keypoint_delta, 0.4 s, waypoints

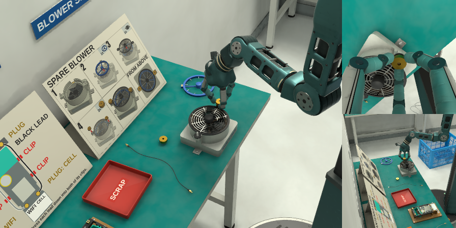R 93 985 1045, 0 100 0, 93 0 -38, 21, tips 0 -19 152, 16 9 152, -16 9 152. Camera 1076, -5 70 71, 100 7 0

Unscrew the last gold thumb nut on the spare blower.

R500500500511499480488499518t500507497i488493494m511494494
